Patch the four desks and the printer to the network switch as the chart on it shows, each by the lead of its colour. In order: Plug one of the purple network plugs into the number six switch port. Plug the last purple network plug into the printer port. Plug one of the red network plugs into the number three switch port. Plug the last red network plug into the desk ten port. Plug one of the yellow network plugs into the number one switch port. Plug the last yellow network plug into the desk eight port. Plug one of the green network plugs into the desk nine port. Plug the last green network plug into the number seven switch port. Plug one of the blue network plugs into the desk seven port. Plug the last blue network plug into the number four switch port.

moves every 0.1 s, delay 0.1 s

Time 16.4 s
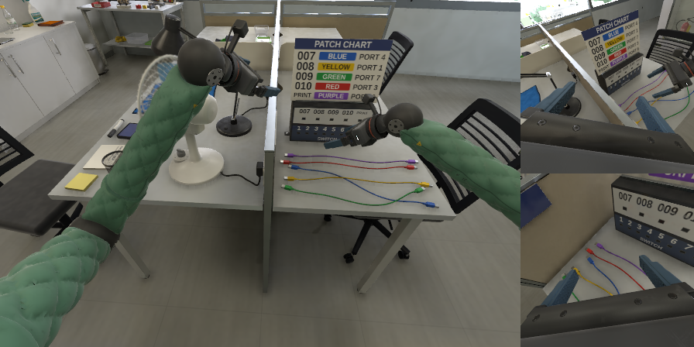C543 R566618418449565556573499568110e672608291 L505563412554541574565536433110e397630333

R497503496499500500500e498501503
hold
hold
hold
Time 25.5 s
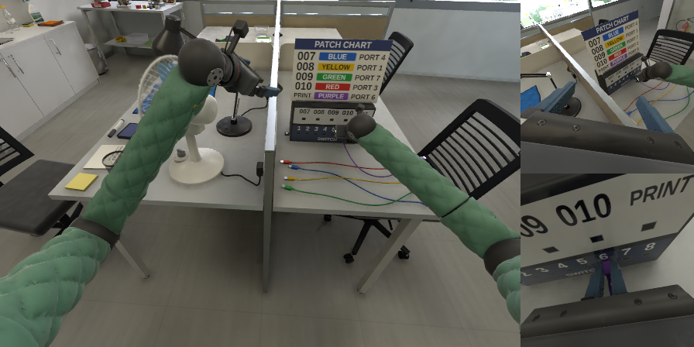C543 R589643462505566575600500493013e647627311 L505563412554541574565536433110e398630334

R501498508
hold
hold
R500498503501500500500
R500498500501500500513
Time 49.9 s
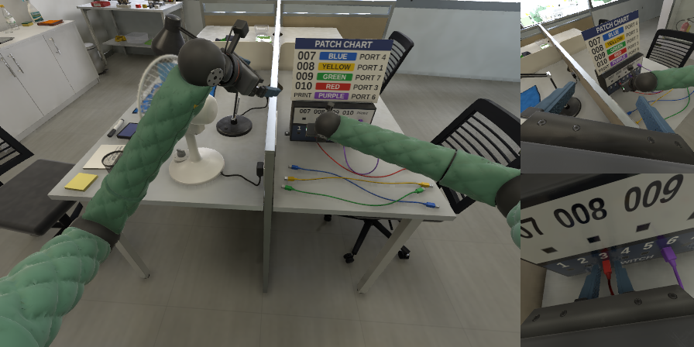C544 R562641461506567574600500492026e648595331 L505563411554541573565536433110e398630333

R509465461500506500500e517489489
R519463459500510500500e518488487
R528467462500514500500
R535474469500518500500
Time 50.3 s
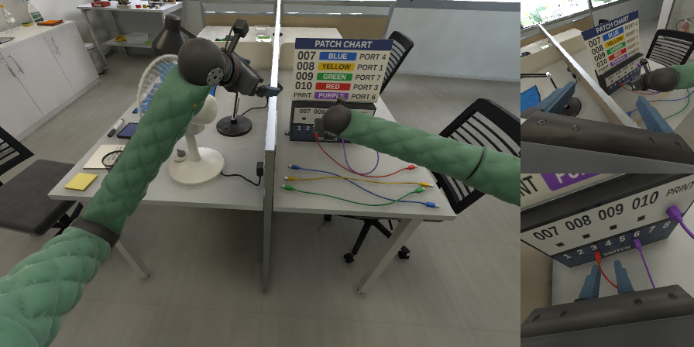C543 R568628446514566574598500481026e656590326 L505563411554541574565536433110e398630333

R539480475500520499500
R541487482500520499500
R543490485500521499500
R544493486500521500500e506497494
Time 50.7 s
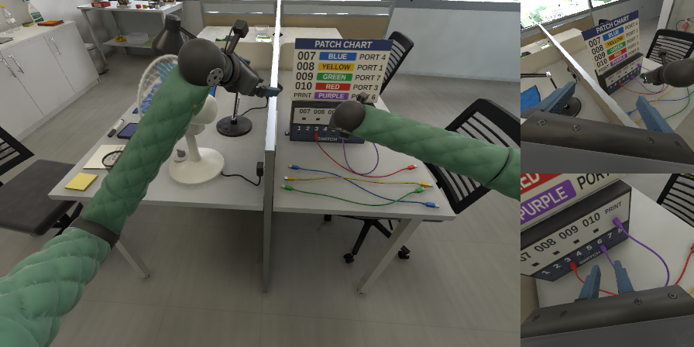C543 R585621436534566567589500455026e663587320 L505563412554541573565536433110e398630333

R543496486500520500500
R547499485500521499500
R546504485500520499500
R548508485500520499500
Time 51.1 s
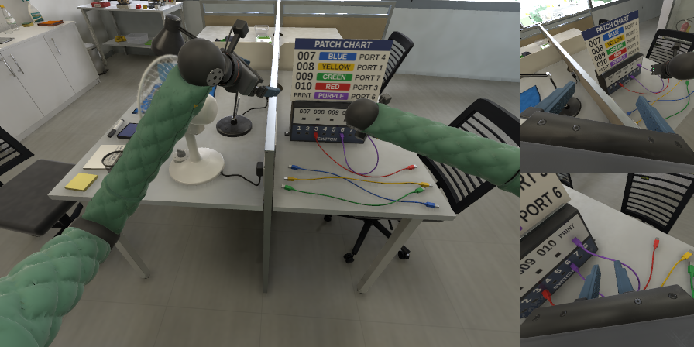C543 R603620431552566555573500431026e667586315 L505563412554541574565536433110e397630333

R550512484500520499500
R550517484500519499500e507503489
R550522485500518500500e507502489
R548527487500516500500
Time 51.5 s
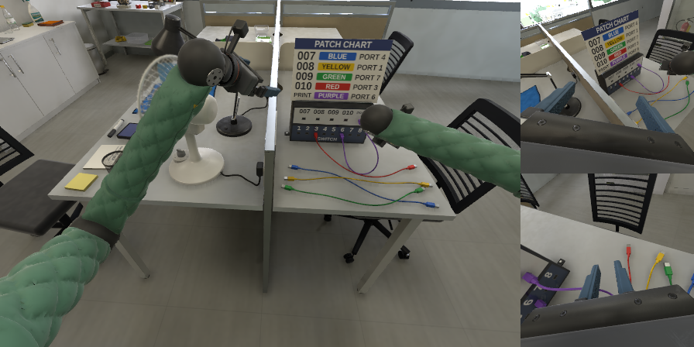C543 R625627424565565538551500414026e671586309 L505563412554541573565536433110e397630333

R544530490500514499500
R535528494500510499500
R525525497500506500500
R515518500500503500500
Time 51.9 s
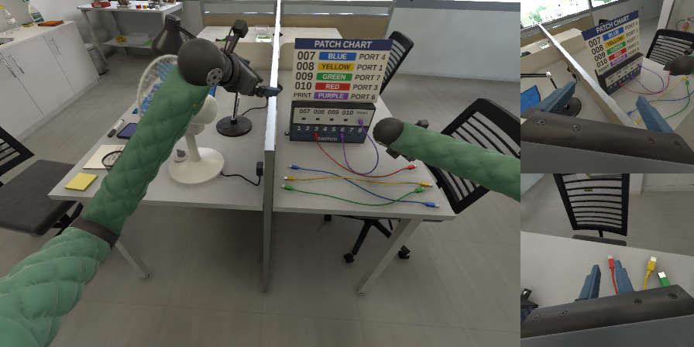C543 R642640421571565526534500406026e674588303 L505563412554541574565536433110e397630333

R508512500
R503505500
hold
R499498499
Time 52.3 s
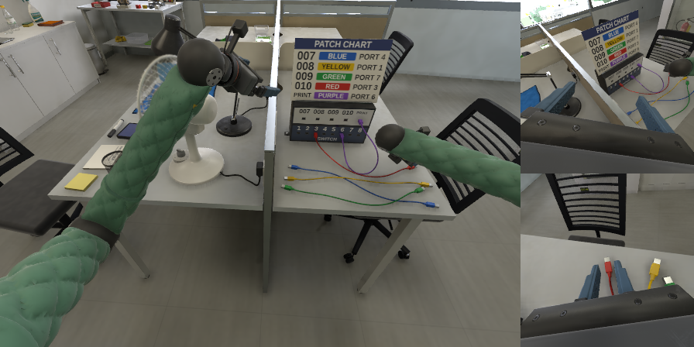C543 R645645421572565525533500406026e674590302 L505563412554541574565536433110e397630333

hold
R500500500
R504507501500501500500
R507514502
R507516502
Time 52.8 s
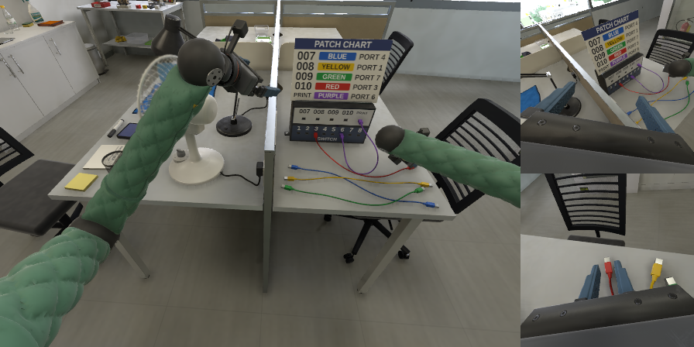C543 R646647422572565524532500405026e674590303 L505563412554541574565536433110e397630333

R504512501501500500500
R501507500
R500503499
hold
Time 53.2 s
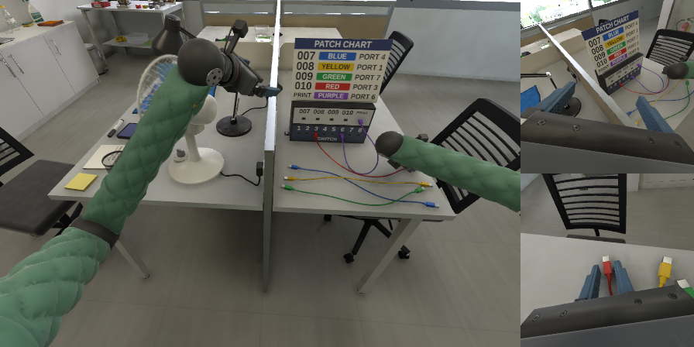C543 R648653423572565524532500405026e673592302 L505563412554541574565536433110e397630333

hold
R499498499500500500474
hold
hold
hold
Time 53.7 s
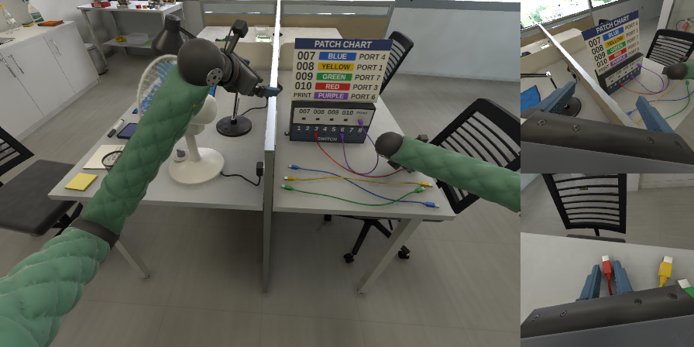C543 R648653423572565524532500405013e673593302 L505563412554541574565536433110e397630333

hold
hold
R498486499
R496472499500498500500
R490458500500494500500
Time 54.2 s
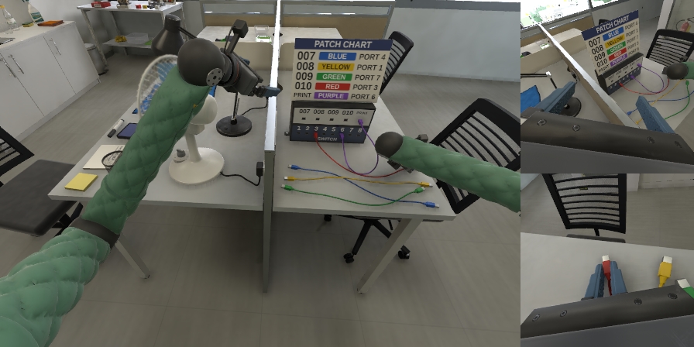C543 R648652423572565524532500405013e673592302 L505563412554542573565536433110e397630333

R483453500500490500500
R475456500500486500500e504485501
R471463501500484500500
R469472501500482500500
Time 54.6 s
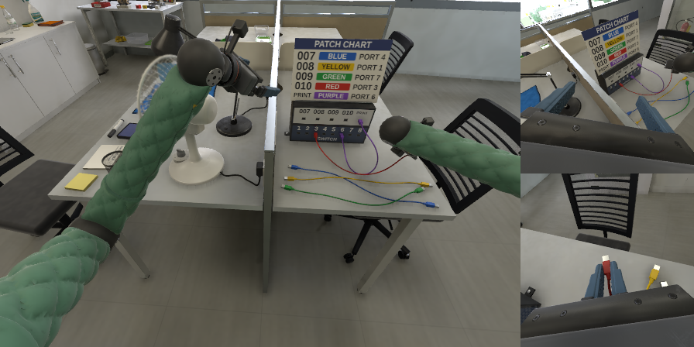C543 R641634423568565534545500411013e676586301 L505563412554541574565536433110e397630333

R468479501500482500500
R468483501500481500500
R467485502500481500500
R467487502500481500500
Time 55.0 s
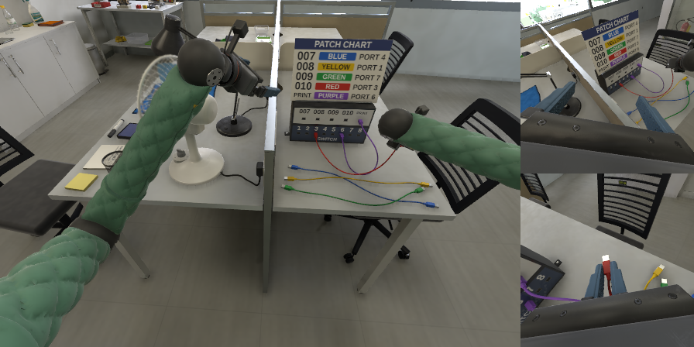C543 R628625424557565550566500425013e678582299 L505563412554541573565536433110e397630333

R467488503500481500500
R467490505500481500500e499496504
R467491507500481500500
R466492510501481500500
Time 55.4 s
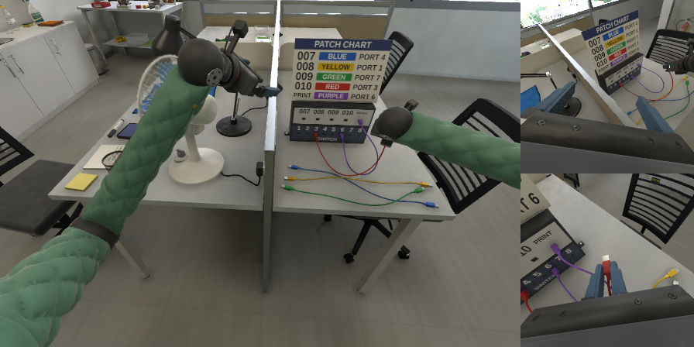C543 R615621426541565564584499446013e679580299 L505563412554541574565536433110e397630333

R465494513501481501500
R464498520500481501500
R464502527500482500500
R467507536500484500500
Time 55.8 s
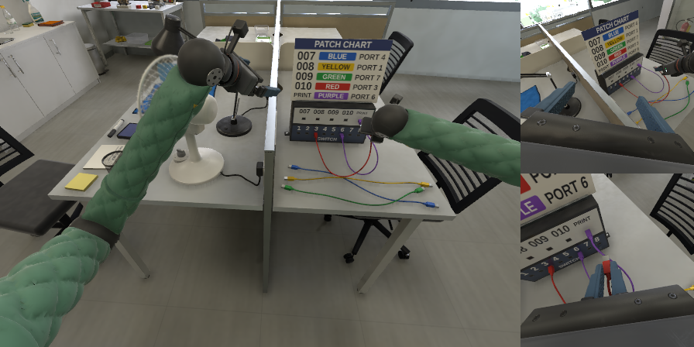C543 R601619432522565572596500471013e677580302 L505563412554541574565536433110e397630333

R472510540500486500500e478510529
R482510538500490500500e480507526
R490507531501494501500e482507522
R497504522e486507516
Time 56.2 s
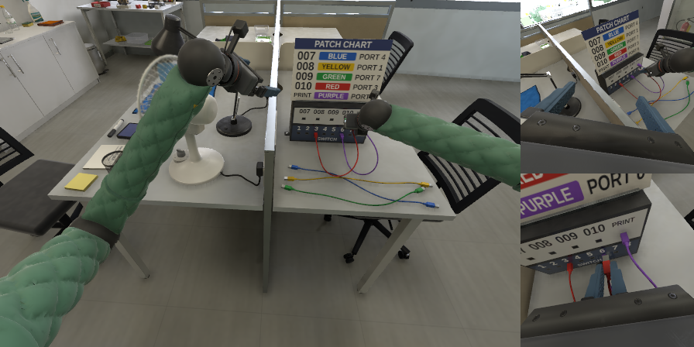C544 R590624448508566575600500490013e670583312 L505563412554542573565536433110e397630333

R499502514
R500500507
hold
hold
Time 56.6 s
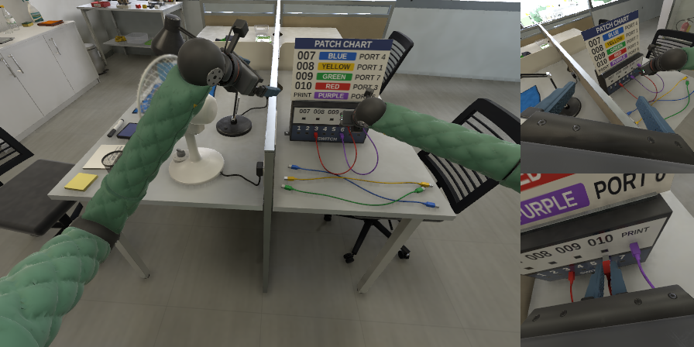C543 R589625455505565576600500492013e666585316 L505563412554541574565536433110e397630333

R500499499
hold
hold
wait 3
R500498502
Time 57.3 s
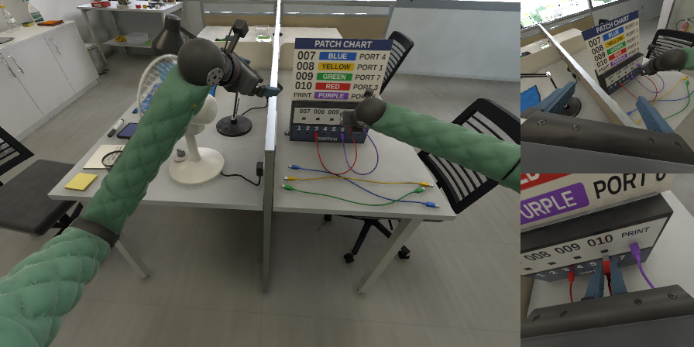C543 R589626455506565576600500492013e666585316 L505563412554541574565536433110e397630333

R500498506
R500498507
R499498506
R499498504
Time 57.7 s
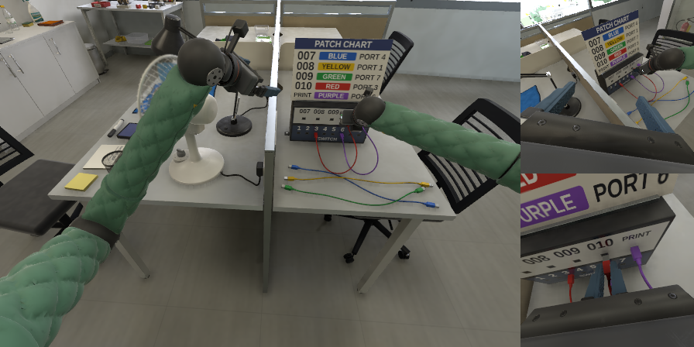C543 R589626457506565576600501492013e665585317 L505563412554541574565536433110e397630333

R500498504
hold
hold
R500499501500500499500
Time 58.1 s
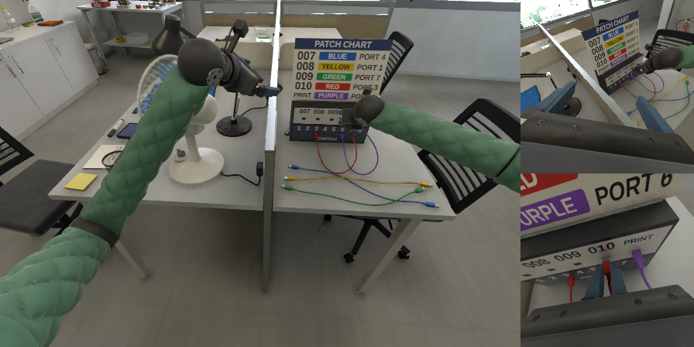C543 R589626459505565576600501492013e665585318 L505563412554541574565536433110e397630333

hold
hold
hold
R500498504
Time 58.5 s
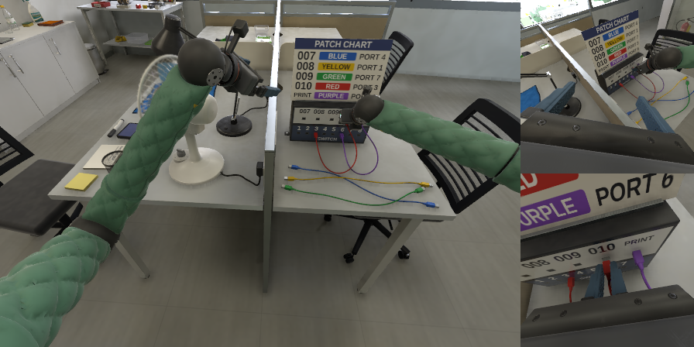C543 R589626459506565576600500493013e664585318 L505563412554541573565536433110e397630333

R500498508
R500498511
R501499512
hold
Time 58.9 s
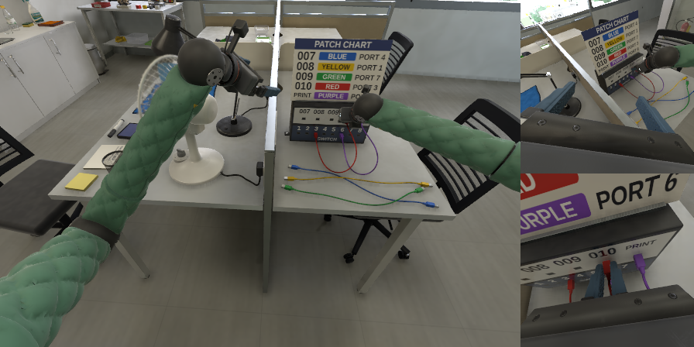C543 R589626462506566575600500493013e663585320 L505563412554541574565536433110e397630334

R501499508
hold
hold
R500499504501500500500
R500498500500500500513
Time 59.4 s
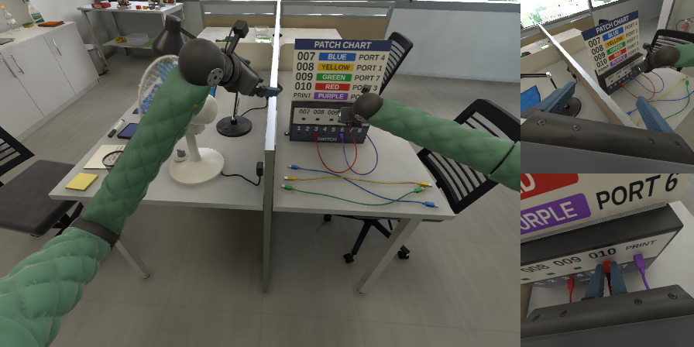C543 R589626462506567574600500493013e663585321 L505563412554541574565536433110e398630334

R500498499
hold
hold
hold
